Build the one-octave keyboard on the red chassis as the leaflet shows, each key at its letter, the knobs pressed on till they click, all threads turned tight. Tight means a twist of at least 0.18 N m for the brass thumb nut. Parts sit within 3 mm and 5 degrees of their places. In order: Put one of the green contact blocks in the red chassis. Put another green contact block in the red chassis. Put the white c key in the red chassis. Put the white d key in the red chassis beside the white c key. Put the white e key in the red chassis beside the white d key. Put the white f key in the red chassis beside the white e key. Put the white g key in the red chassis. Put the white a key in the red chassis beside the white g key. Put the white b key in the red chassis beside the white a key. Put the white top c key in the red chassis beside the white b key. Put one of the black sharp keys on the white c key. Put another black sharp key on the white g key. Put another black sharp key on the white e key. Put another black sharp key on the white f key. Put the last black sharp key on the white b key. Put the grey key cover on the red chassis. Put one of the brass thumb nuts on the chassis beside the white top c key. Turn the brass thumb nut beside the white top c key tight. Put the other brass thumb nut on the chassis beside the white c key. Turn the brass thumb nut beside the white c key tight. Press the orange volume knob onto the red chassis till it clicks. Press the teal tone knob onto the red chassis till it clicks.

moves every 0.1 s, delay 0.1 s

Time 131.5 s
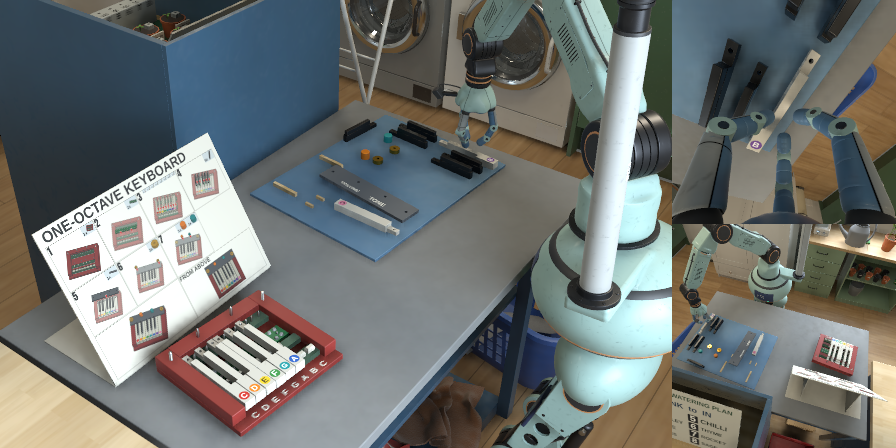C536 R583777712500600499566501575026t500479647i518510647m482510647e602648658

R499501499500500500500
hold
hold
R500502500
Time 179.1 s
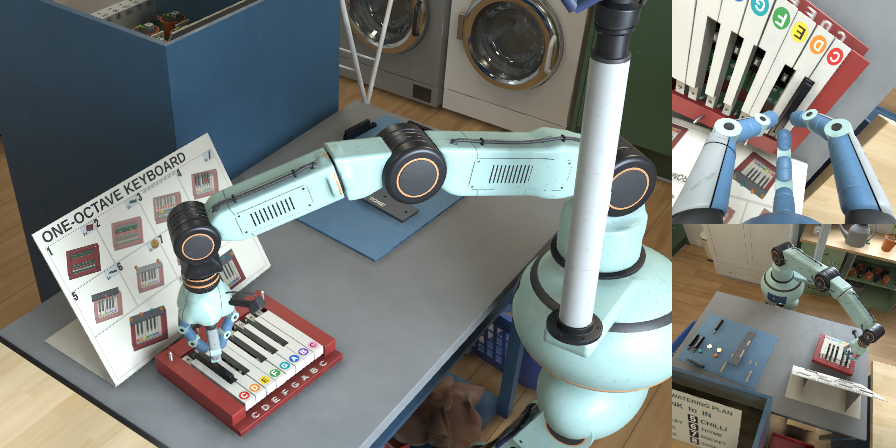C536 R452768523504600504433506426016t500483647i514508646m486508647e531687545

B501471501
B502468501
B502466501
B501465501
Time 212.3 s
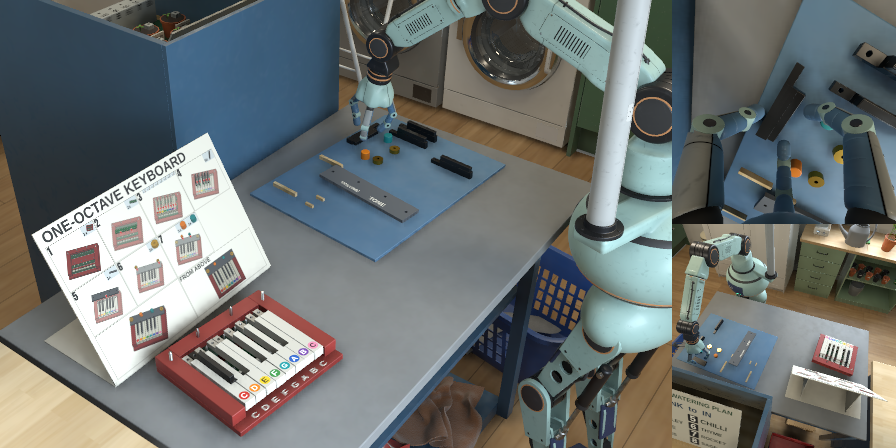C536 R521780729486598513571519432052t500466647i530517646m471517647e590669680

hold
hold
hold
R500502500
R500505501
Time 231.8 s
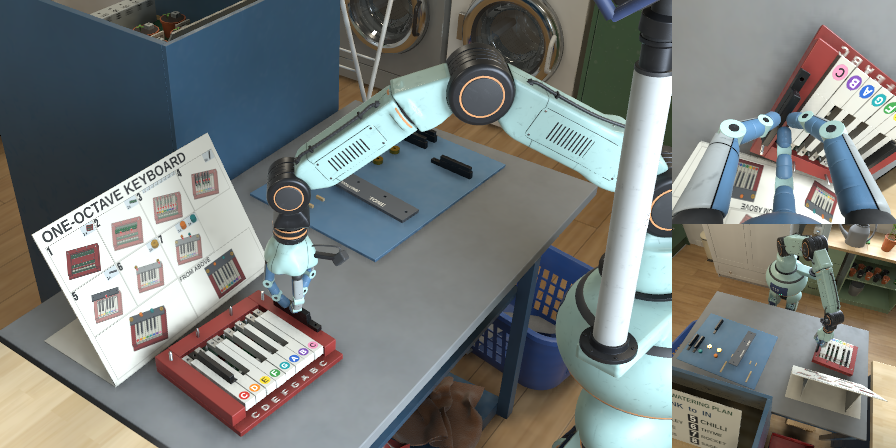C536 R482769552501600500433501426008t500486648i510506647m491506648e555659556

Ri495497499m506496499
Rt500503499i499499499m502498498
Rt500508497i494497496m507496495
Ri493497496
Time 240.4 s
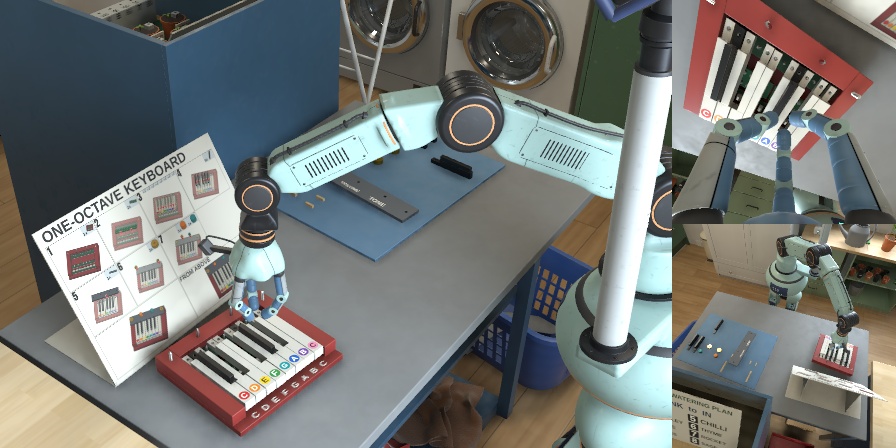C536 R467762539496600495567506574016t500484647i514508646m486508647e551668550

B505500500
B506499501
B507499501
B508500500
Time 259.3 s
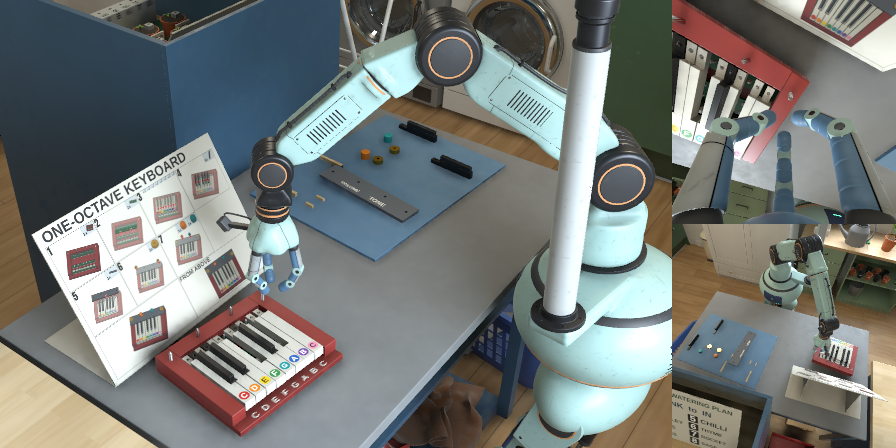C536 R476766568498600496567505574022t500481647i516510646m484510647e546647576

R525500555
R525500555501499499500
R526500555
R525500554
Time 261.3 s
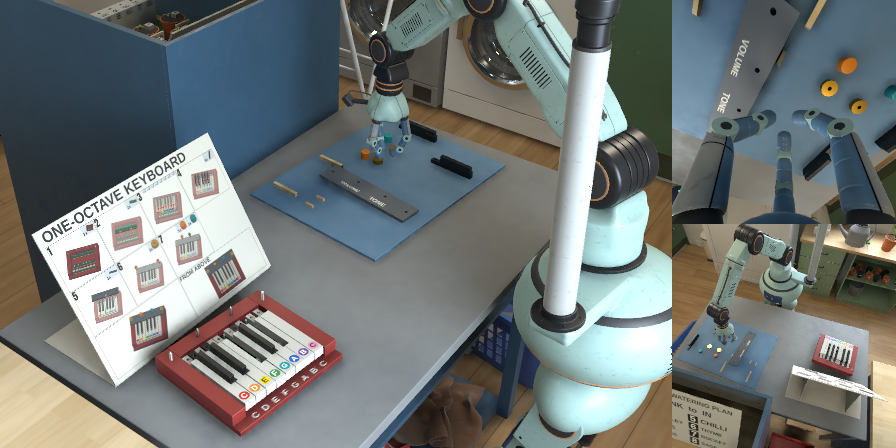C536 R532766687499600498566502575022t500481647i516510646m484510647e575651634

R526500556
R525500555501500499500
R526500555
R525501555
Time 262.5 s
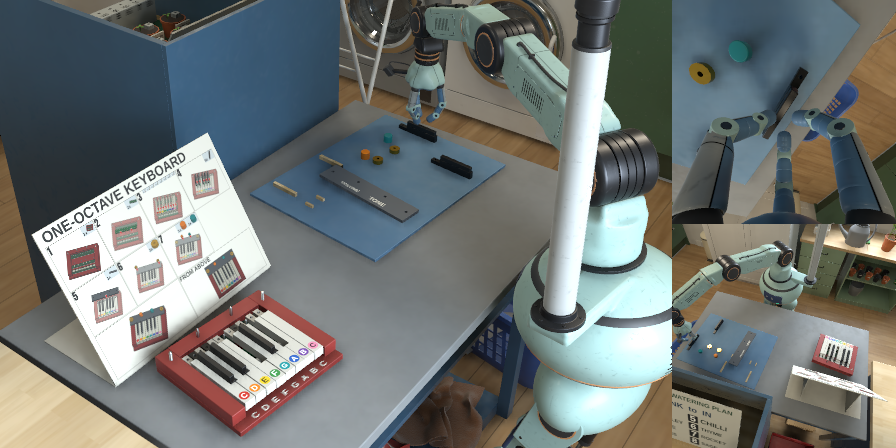C536 R554775736499600499566501575022t500481647i516510647m484510647e586689658

hold
R500503500
R500506501501499500500
R501507501
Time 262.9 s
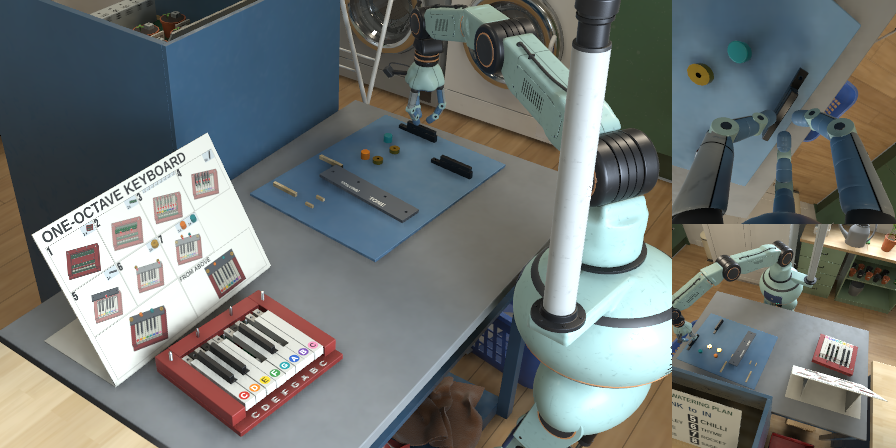C536 R554775736499600499566501576022t500481647i516510647m484510647e586690658

R500506500
hold
R500501500
Rt500505500i496497500m505497500
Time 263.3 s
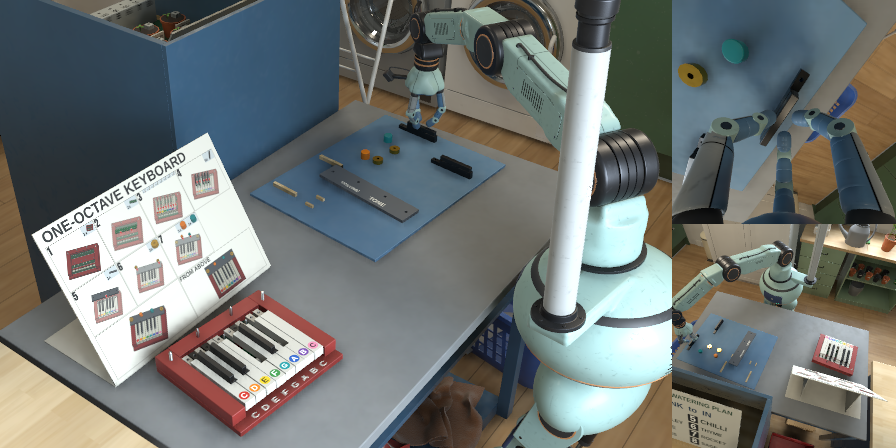C536 R555777736499600500565500576022t500481647i516510647m484510647e586690658

hold
Rt500505500i496497500m505497500
Rt500505500i495497500m505497500
Rt500501500m505497500
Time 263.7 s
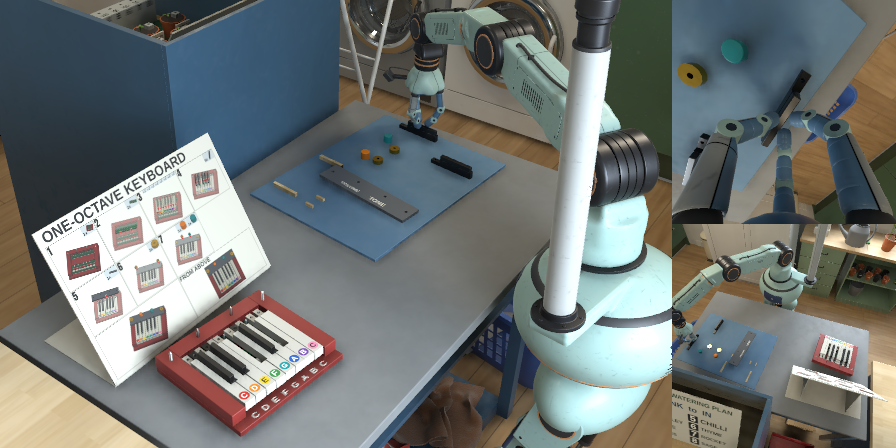C536 R555777736499600500565500576012t500486647i513507647m488507647e586690658

Ri495497500m506496499
Ri495497500m506496499
Ri495497499m505496499
Rt500503499i498499499m502498499
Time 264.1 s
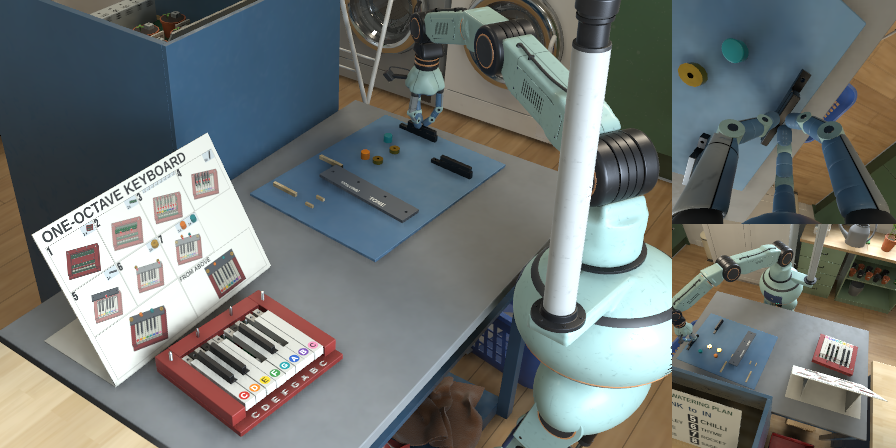C536 R555777736499600500565500576006t500485647i508505647m493505648e586690658

Rt500508497i493496495m507495495
Rm508495494
R500498500t500507497i492495496m509495495
R500494500t500506497i491495495m509495494
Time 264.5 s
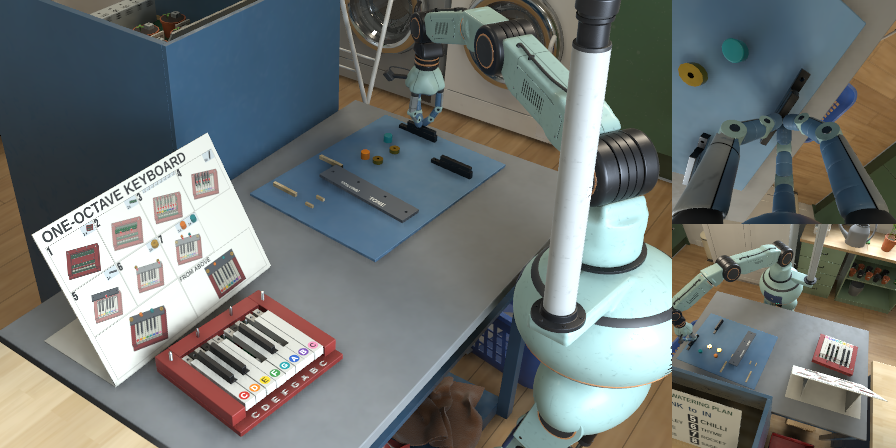C536 R555777736499600500565500576001t500489646i507504646m495503647e586690658

R500487500t500507497m510494494
R500482500t500508496i489494493m511493493
R500484500m512493492
R500490500t500510495i487493492m513492491
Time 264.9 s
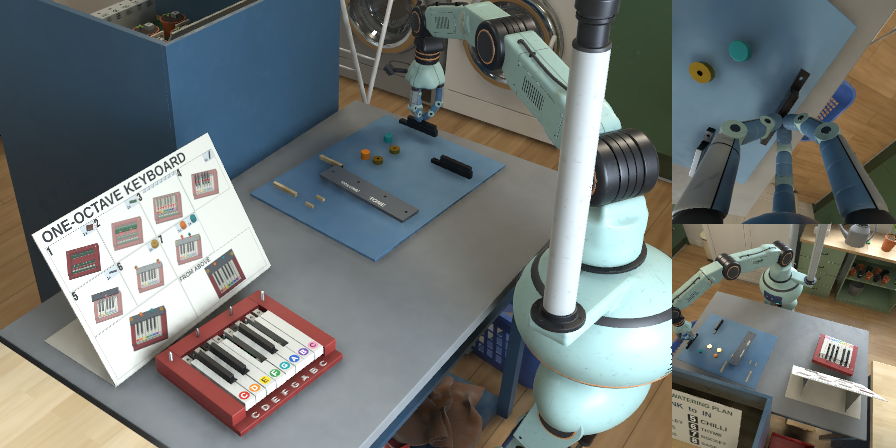C536 R555771736499600500565500576000t500489646i506503646m495503646e586686657

R500495500i486493491m514492490
Rt500511494i485492490m515491490
hold
hold
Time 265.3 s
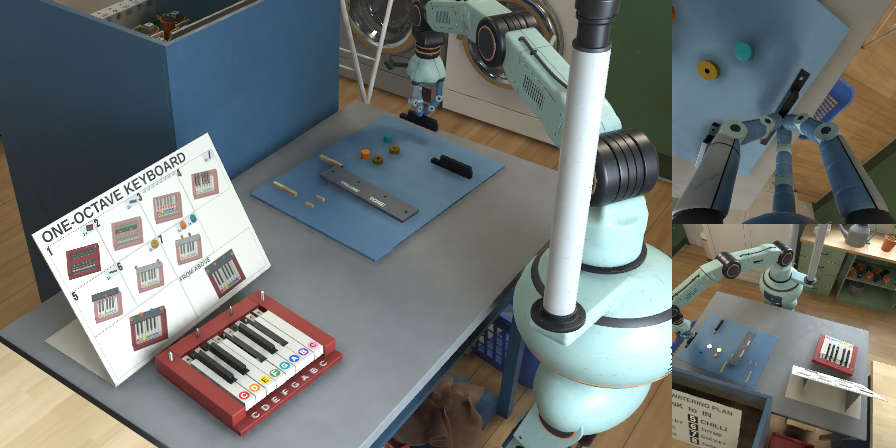C536 R555769736499600500565500576000t500489646i506503646m495503646e586685657

R499497496
R496493491
R490486479
R484480466500500501500
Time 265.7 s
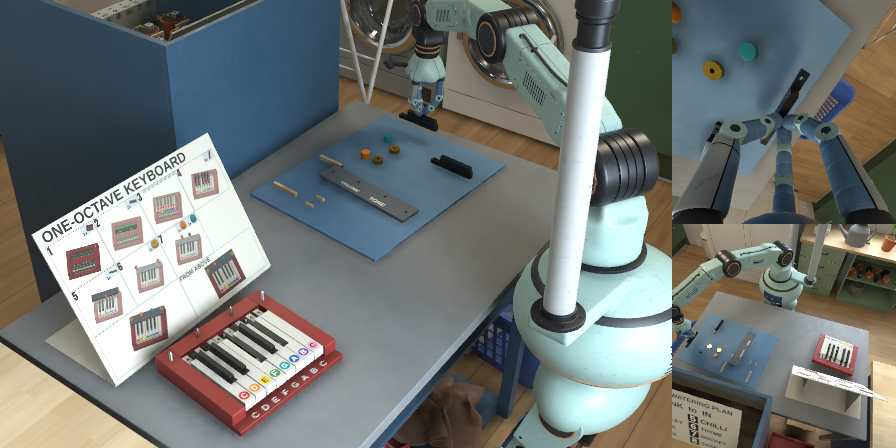C536 R553768733499600500565500576000t500489646i506503646m495503646e585678654

R479478454
R477481447
R476488445499500500500
R476495445
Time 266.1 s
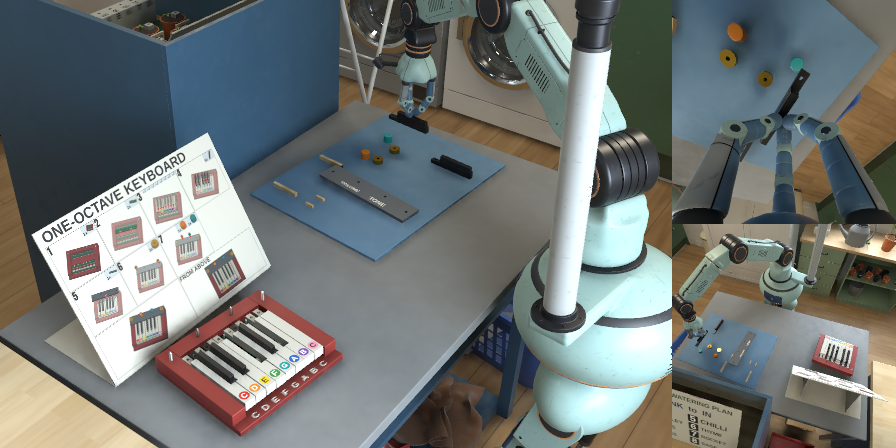C536 R544759713498600501565500576000t500489646i506503646m495503646e581656641

R475499445
R475500446
R475500446
R475500445498500501500
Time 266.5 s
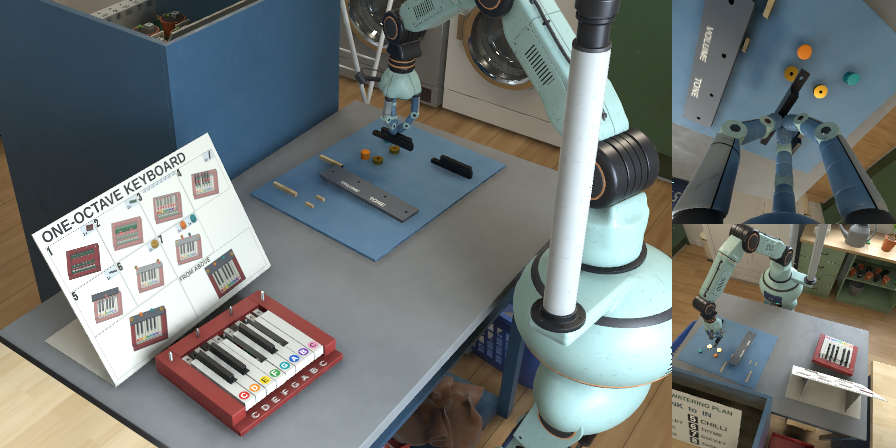C536 R533759689499600500565501576000t500489646i506503646m495503646e576645629

R475500444
R475500444
R476500446499501500500
R475500445
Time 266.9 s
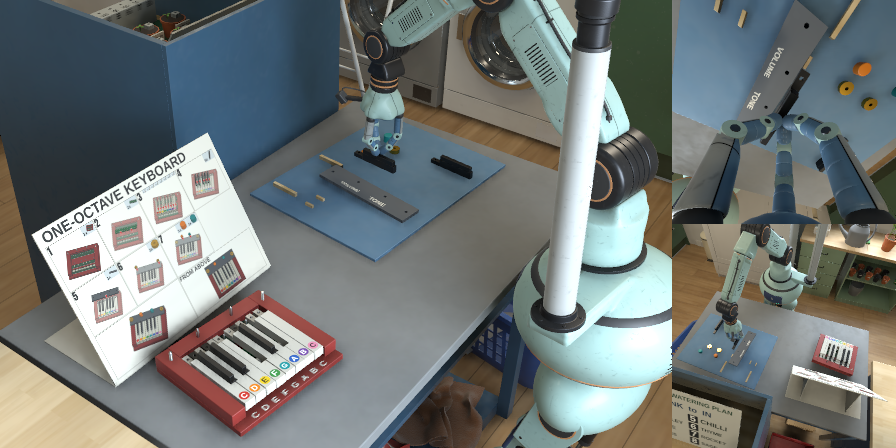C536 R523759665498600499565502576000t500489646i506503646m495503646e572639617

R475500446
R475500446499500501500
R476500446
R475500444
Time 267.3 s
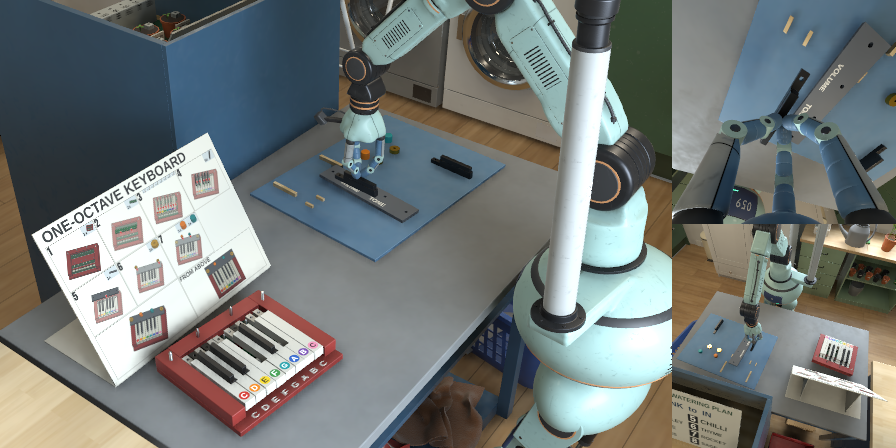C536 R512759641498600499566502575000t500489646i506503646m495503646e567636606

R475500445
R476500446499500501500
R476500446
R475500445
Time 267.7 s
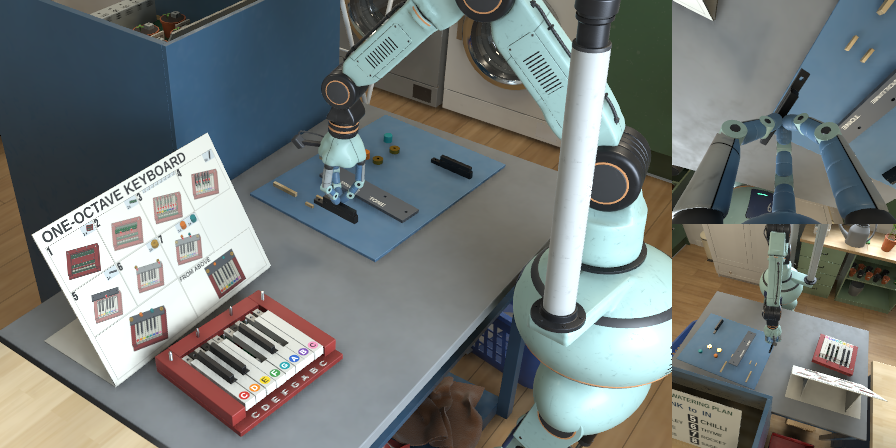C536 R501758617497600499566503575000t500489646i506503646m495503646e562636595

R475500446499501500500
R475500445
R475500444498500501500
R475500445
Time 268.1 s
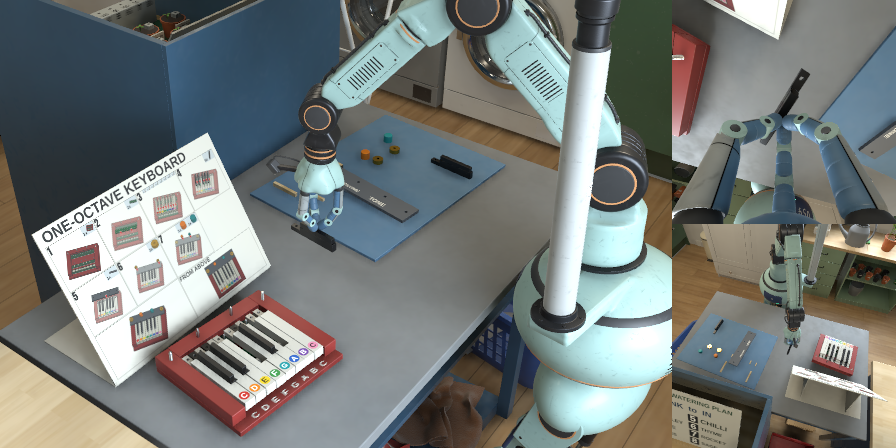C536 R490759594497600498566503575000t500489646i506503646m495503646e556638585

R475499445
R475500446
R475500446499501501500
R475500446
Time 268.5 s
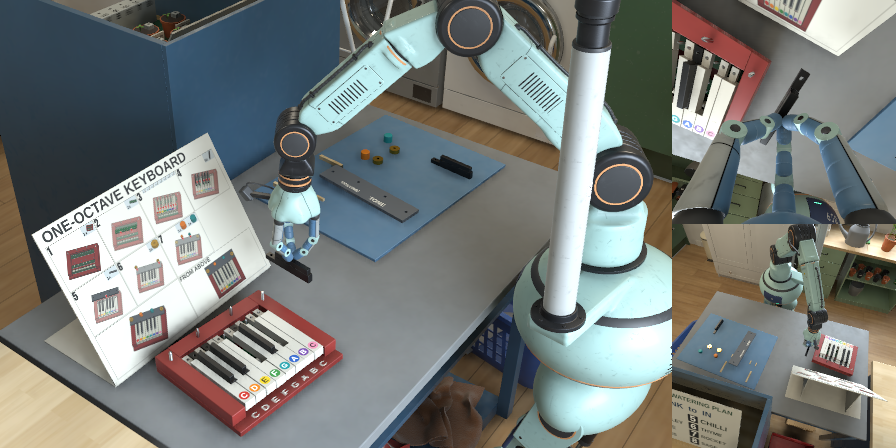C536 R479758570497600498566504575000t500489646i506503646m495503646e550643573

R475500445
R476501446499500501500
R477503449
R479507454
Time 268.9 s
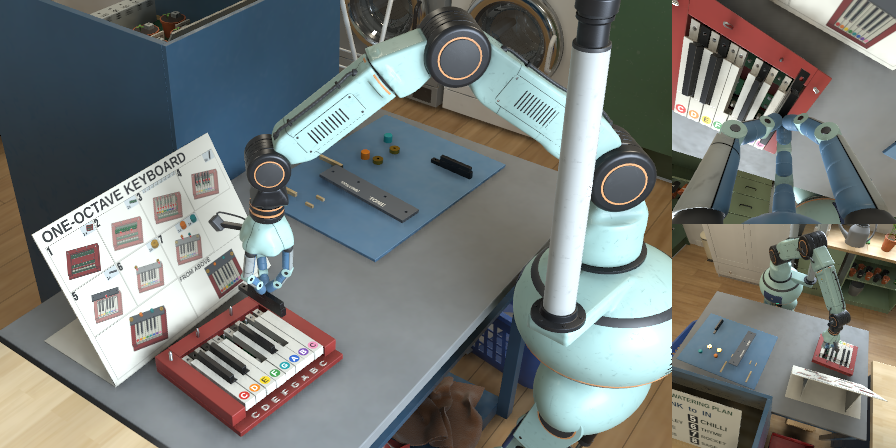C536 R468759546496600497567505574000t500489646i506503646m495503646e544652562

R485514467
R492519482
R496516493
R499510498
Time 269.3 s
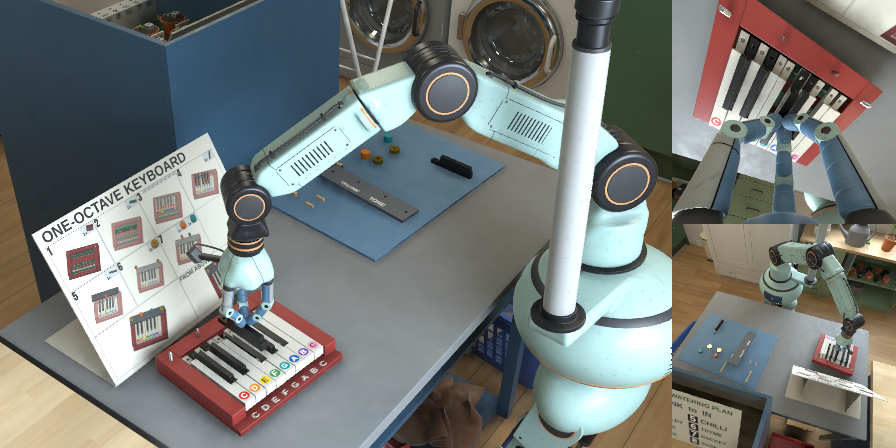C536 R463765534496600497567505574000t500489646i506503646m495503646e539660556

hold
hold
hold
R500502500
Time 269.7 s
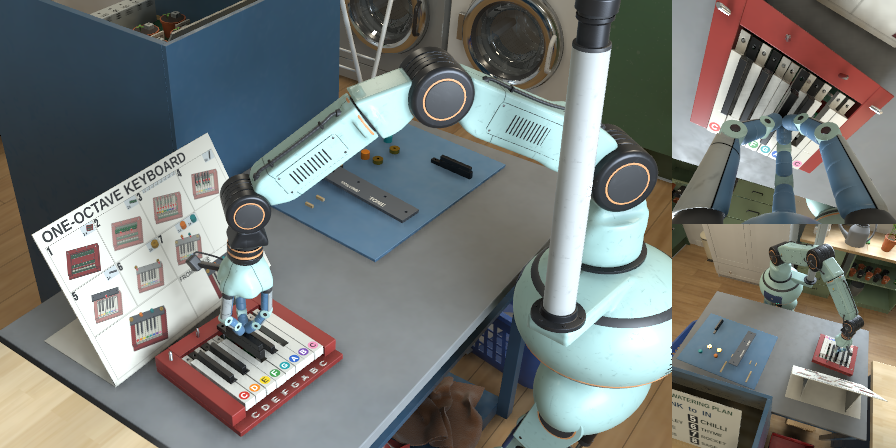C536 R463767534495600497567506574000t500489646i506503646m495503646e539660556

R501503500
R501504500
R500503501
R500505501
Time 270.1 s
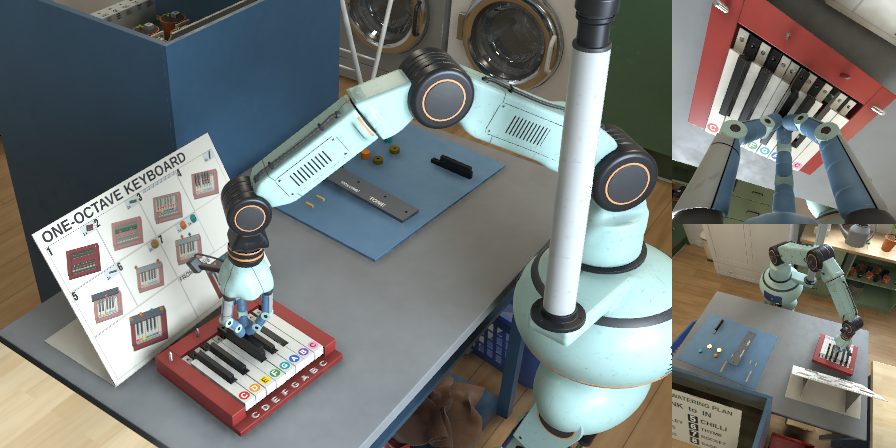C536 R463768534495600497567506574000t500489646i506503646m495503646e539661556

R500507500
R500509500
R500508500
R500506500
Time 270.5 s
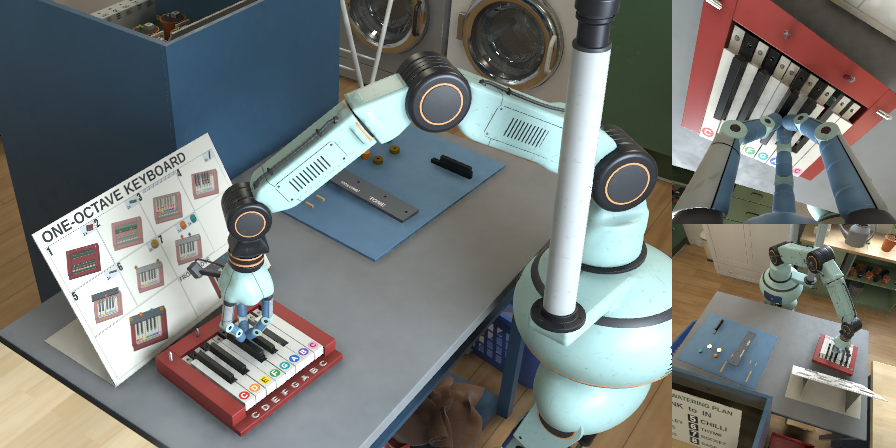C536 R463771534495600497567506574000t500489646i506503646m495503646e538663556

R500504500
hold
hold
hold
R500500500500501499500t500510495i488493492m513492491
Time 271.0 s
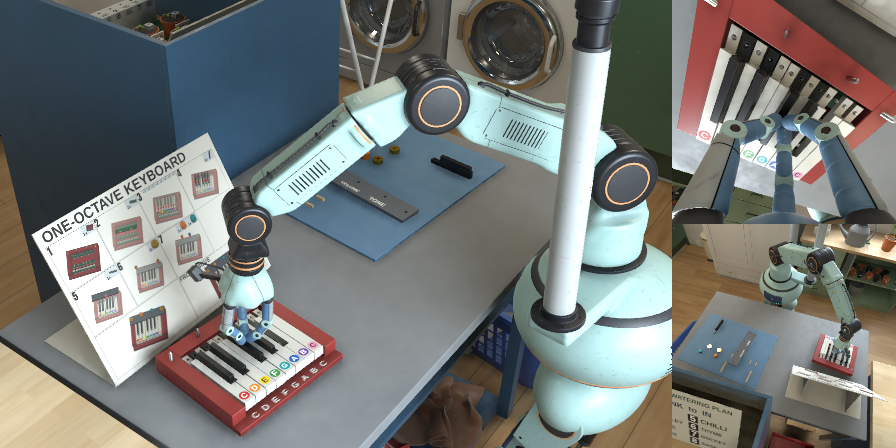C536 R463772534495600496567506574000t500489646i506503646m495503646e538663556

Rt500504497i496498496m504497495
R500500500500500500500t500497499i505503499m495503499
Rt500495501i508505501m491505501
Rt500494501
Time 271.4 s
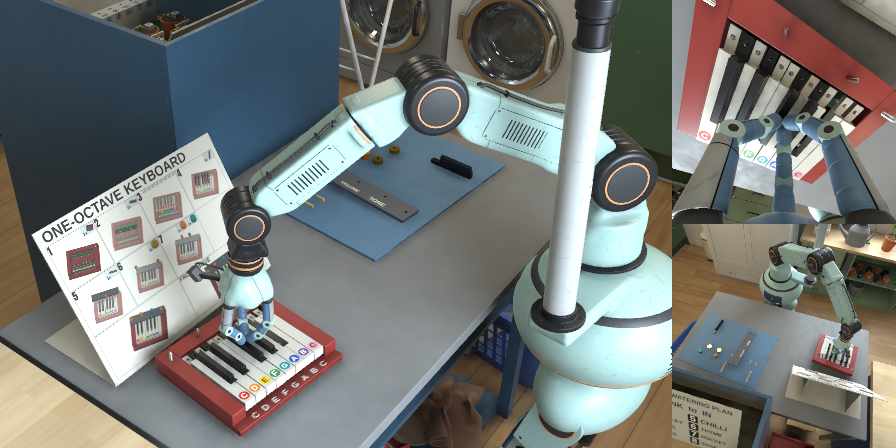C536 R463772534496600496567505574007t500487646i509505645m491505645e537664556

Rt500497501m495503501
R500499500
R500496500
R500491500
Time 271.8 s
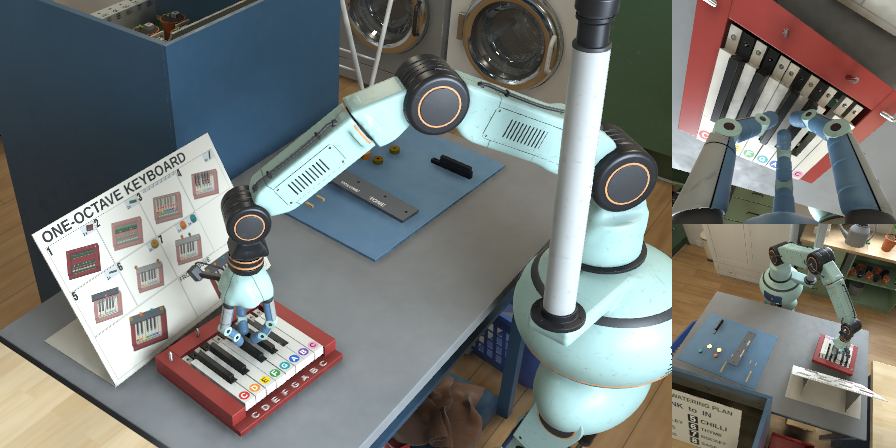C536 R463772534496600497567505574016t500484647i514508647m486508646e538663556

R501486501
R505487507t500497500i503502500m497502500
R511491516
R519496528
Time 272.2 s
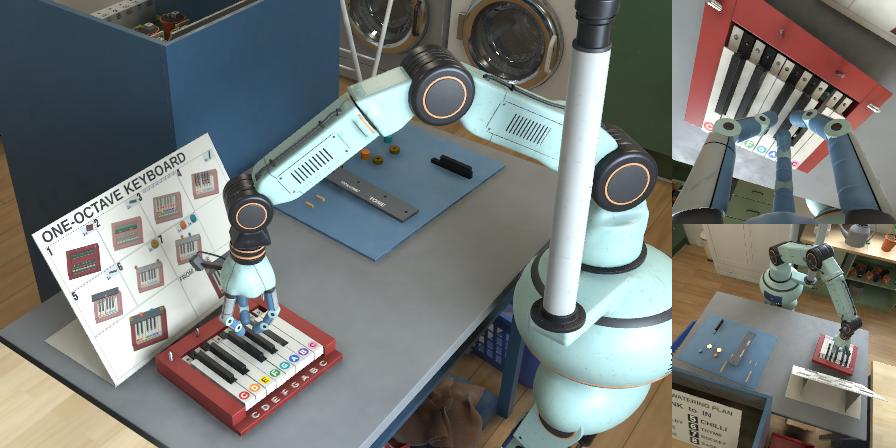C536 R465767537496600497567505574020t500482647i516509647m484509646e540658558

R526499540
R531500547
R534500551
R535500551501499499500
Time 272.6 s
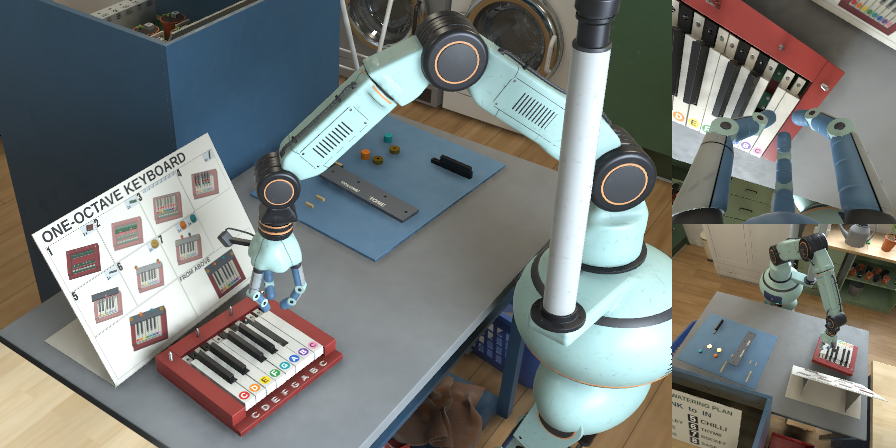C536 R478766556495600496567506574023t500481647i517510647m483510646e547647568

R535500551
R534500551
R534500551
R535500551
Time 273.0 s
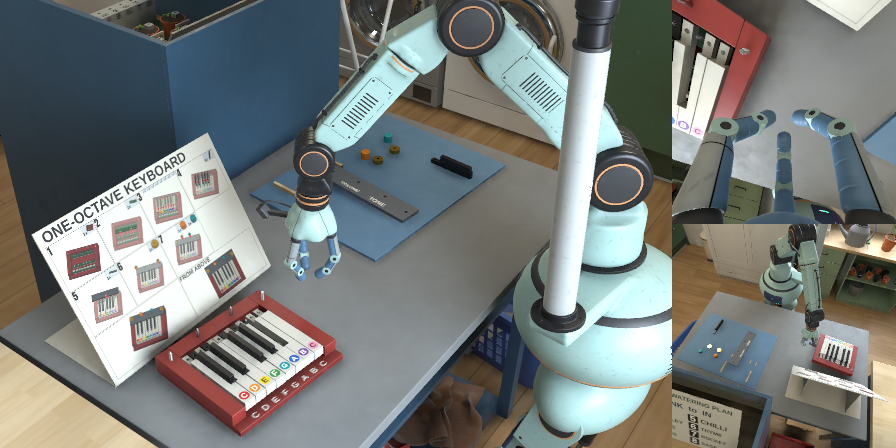C536 R493766578496600497567505574023t500481647i517510647m483510646e555639580

R534500550501500498500
R534500551
R534500550
R534500550
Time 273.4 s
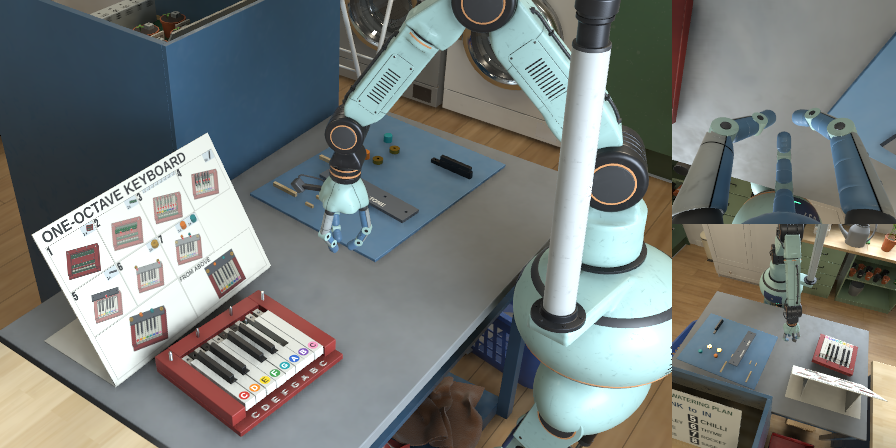C536 R508766600497600497567505574023t500481647i517510647m483510646e562634591

R535500551501499499500
R535500552
R534500551
R534500551501500499500
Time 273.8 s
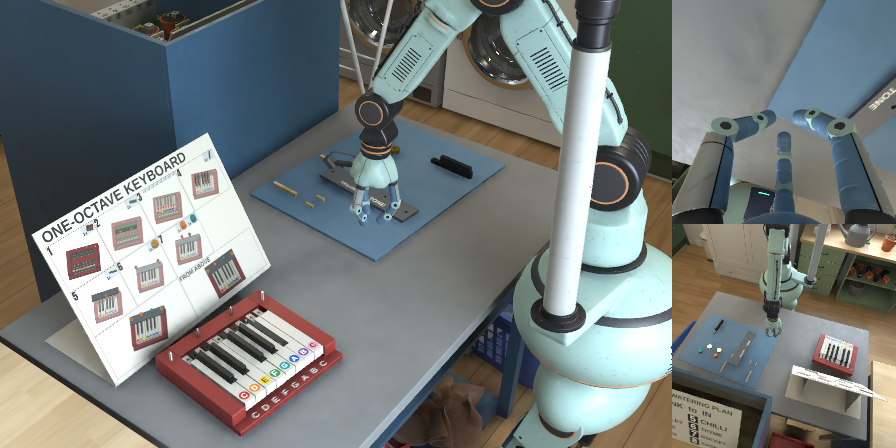C536 R523766622497600497566504575023t500481647i517510647m483510646e570632601

R534500551
R534501552
R534500551501500499500
R535500551
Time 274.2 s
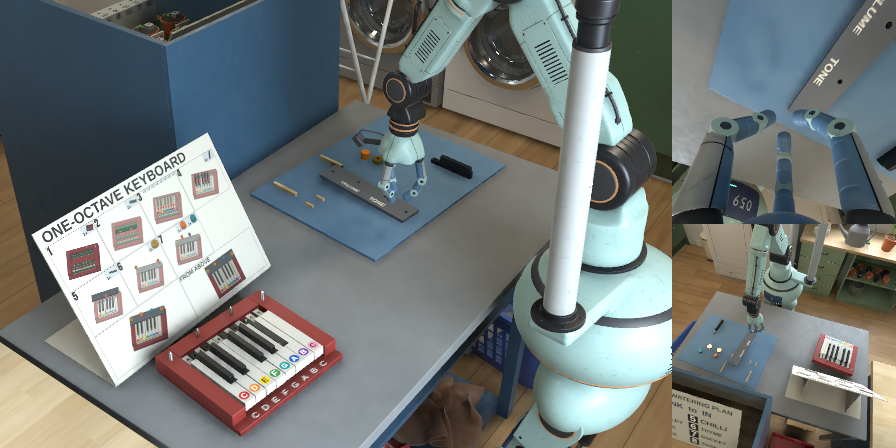C536 R538766644498600497566504575023t500481647i517510647m483510646e577632612

R534500551502500499500
R534500552
R533500551501499499500
R533500551
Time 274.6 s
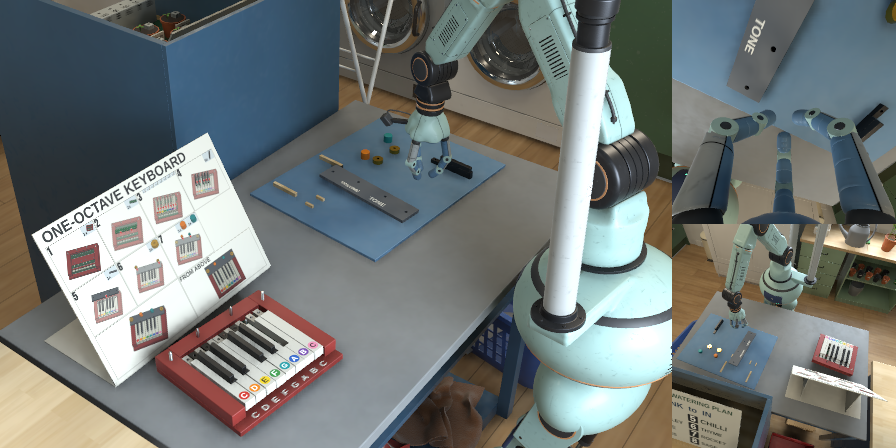C536 R553766667498600498565503576023t500481647i517510647m483510646e585635622

R534500551501500499500
R534501550
R531504546501500499500
R524510537
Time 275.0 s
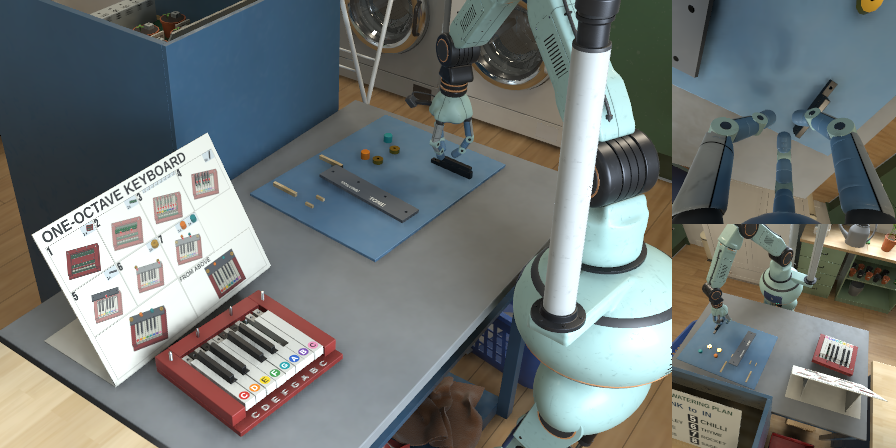C536 R568767688498600498565502576023t500481647i517510647m483510646e591641633

R515518524
R508518513
R503513505
R500507500
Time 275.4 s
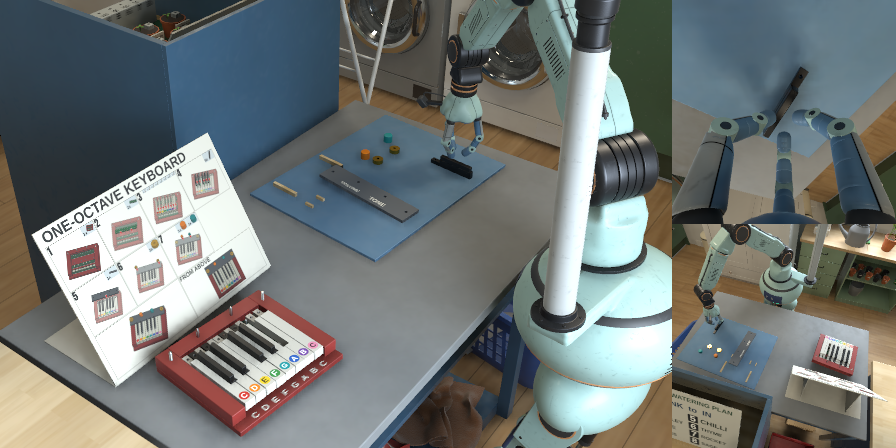C536 R572774695499600499565502576023t500481647i517510647m483510646e593647639

hold
R500500500
hold
hold
R500503500
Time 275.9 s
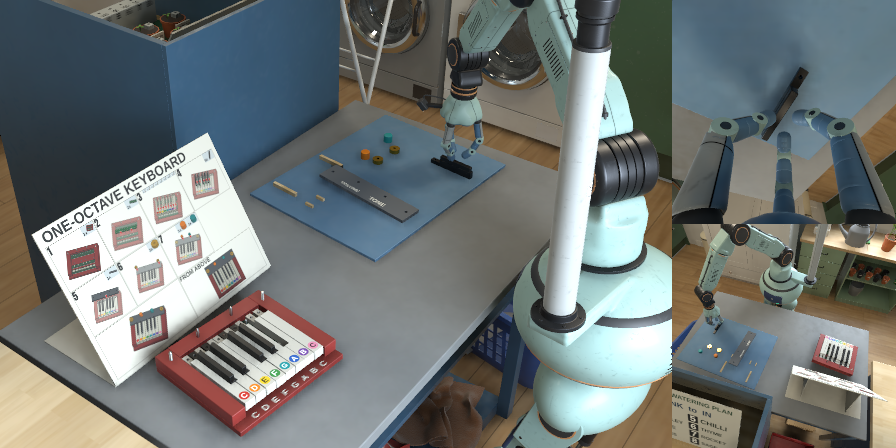C536 R572775695499600499565501576023t500481647i517510647m483510646e592647640

R500505500501499500500
R500506500
R500506500
hold
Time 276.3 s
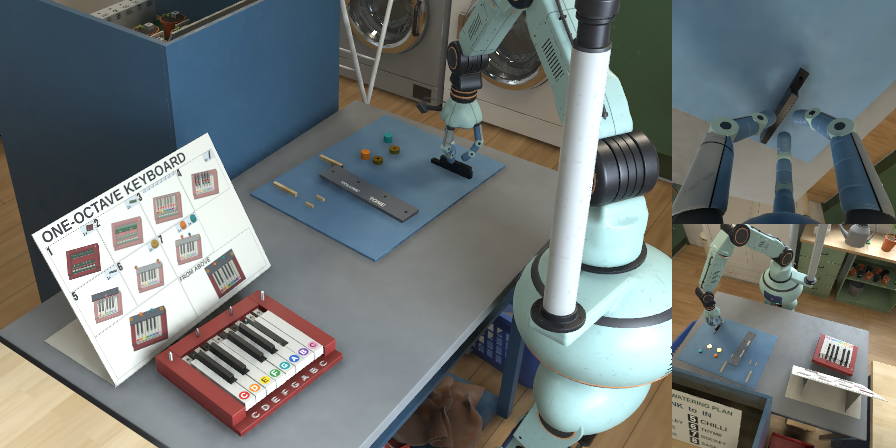C536 R572777695499600500565501576023t500481647i517510647m483510646e592648640

hold
Rt500505500i495497500m504498500
hold
Rt500505500m504498500
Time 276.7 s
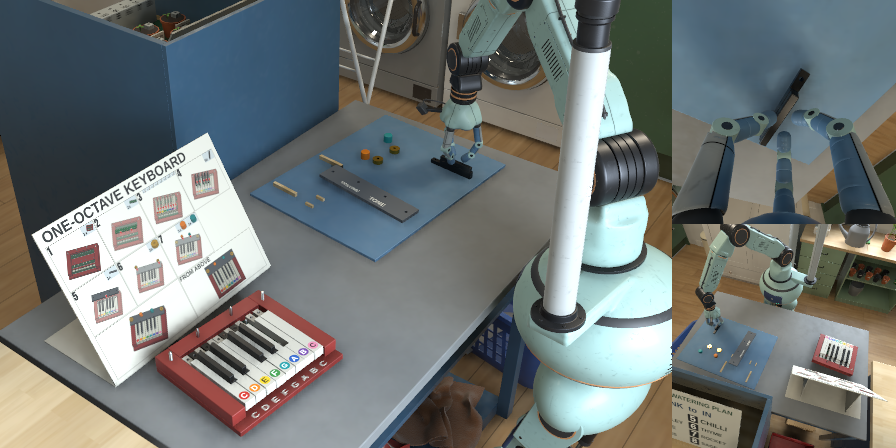C536 R572777695499600500565501576016t500484647i514508647m486509647e592648640

Rt500505500i495497500m504497500
Rt500501500i495497500m504497500
Ri495497500m504497500
R500501500i494496499m505497500
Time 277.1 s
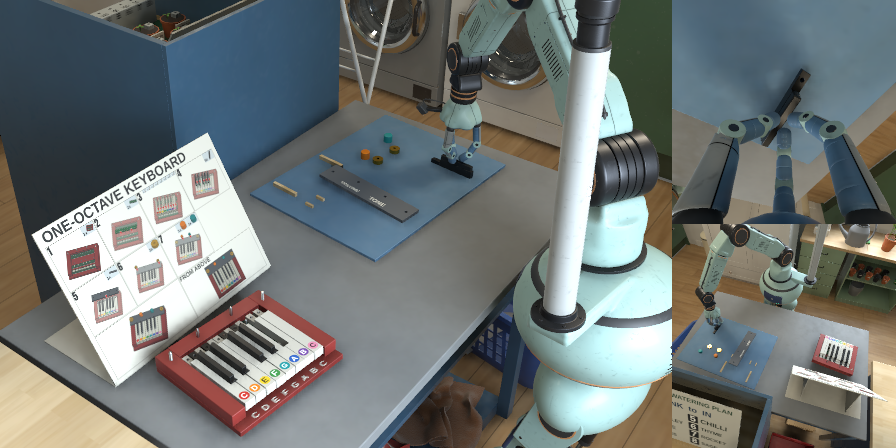C536 R572777695499600500565501576010t500485647i510506648m490506647e592648640

Rt500500499i494496499m505497500
Rm505497500
Rt500505498i496497498m503498498
Rt500509497i492495495m507496495
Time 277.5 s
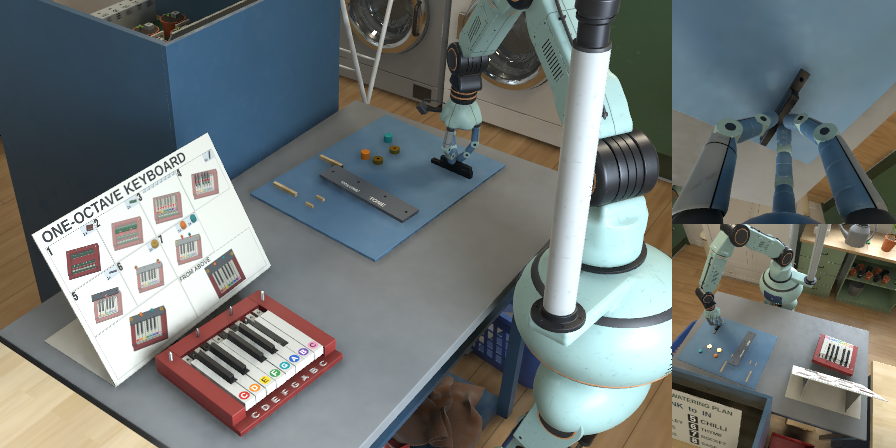C536 R572777695499600500565501576005t500484647i506504648m493504648e592648640

hold
Rt500507497i492495495m507496495
R500498500t500505497i491495494m508496495
R500494500t500506497m509495494
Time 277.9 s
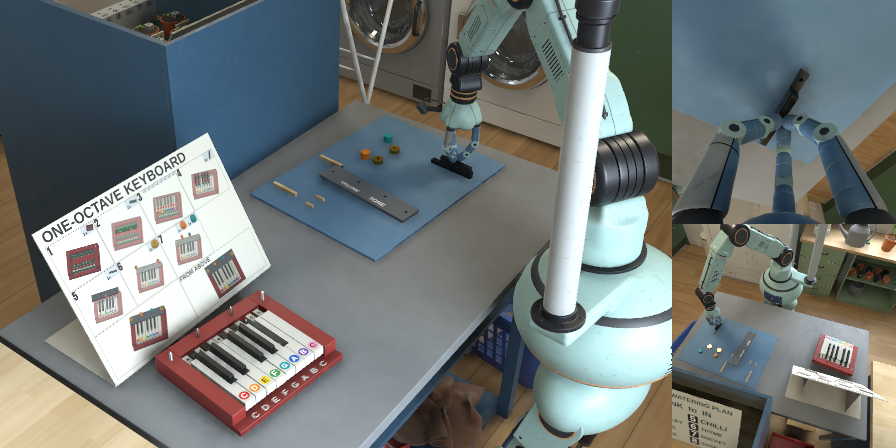C536 R572777695499600500565501576001t500489646i505503647m493503646e592648640

R500487500t500507497i489494493m510495494
R500482500t500508496i489493492m511494493
R500484500t500509496i488493492m512493493
R500490500t500510495i487492491m513493492
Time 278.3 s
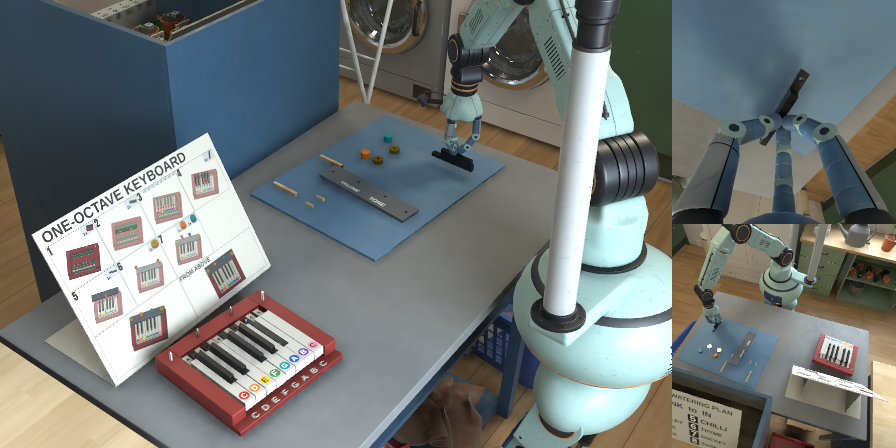C536 R572770695499600500565501576000t500489646i505503646m493503646e593644638

Rt500511495i486492490m514492491
Rt500511494m515492490
R500500500
hold
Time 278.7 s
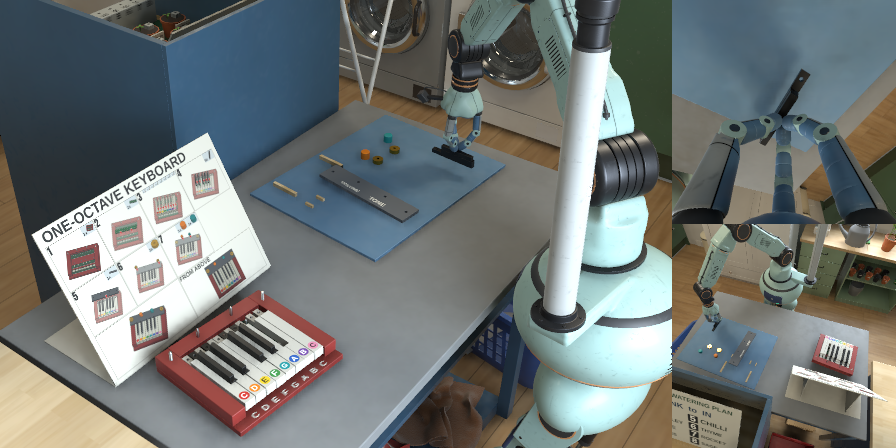C536 R572769695499600500565501576000t500489646i505503646m494503646e593644637

R500499499
R498497497
R495493493
R488486481
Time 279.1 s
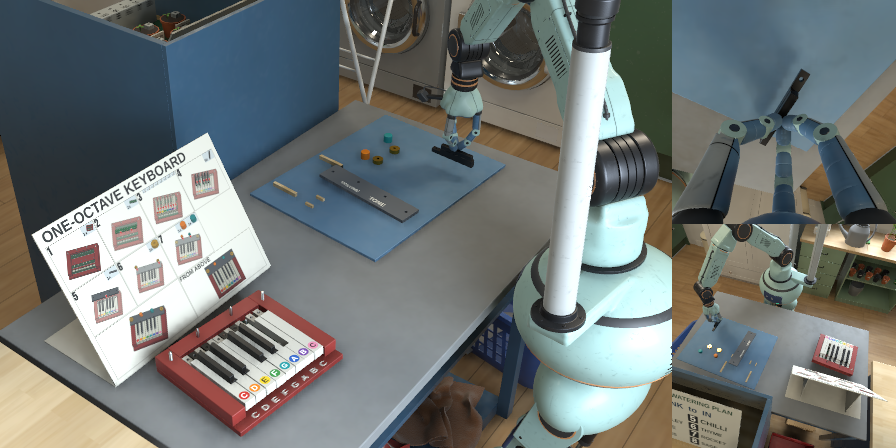C536 R571768693499600500565501576000t500489646i505503646m494503646e593642636

R480481469
R473479458
R469482452499501500500
R467489451
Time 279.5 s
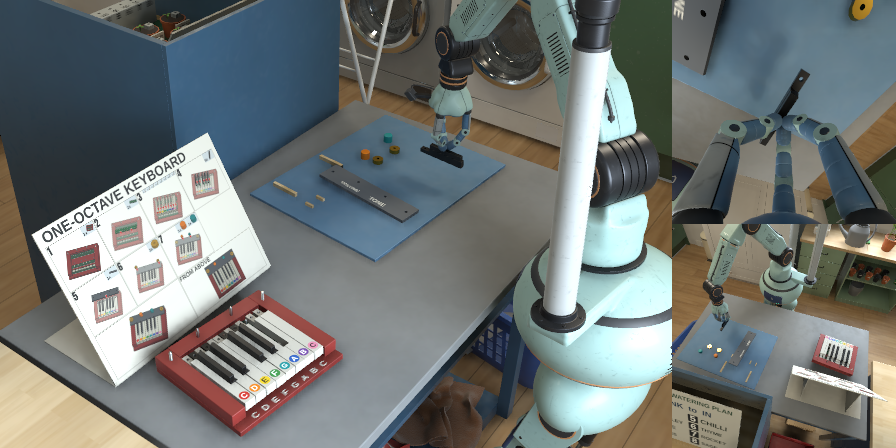C536 R560759677499600500565500576000t500489646i505503646m494503646e590633623

R467496451
R466499449
R467500449498500501500
R467500450
